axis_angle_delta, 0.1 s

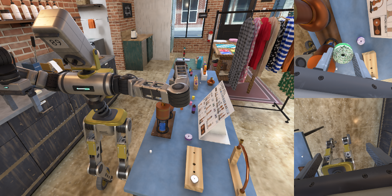R 315 -134 436, 0 0 -100, 0 -100 0, 110. L -98 497 272, -2 1 -100, 60 80 0, 49. Base. Camera 711 443 751, -84 -15 -51, -15 99 -4

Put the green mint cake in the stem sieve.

right position: 0.0 0.0 0.0
left position: -2.0 -2.3 3.8; rotation: -0.04 -0.04 1.00 9.5; gripper: 4.5
base: 0.0 0.0 0.0
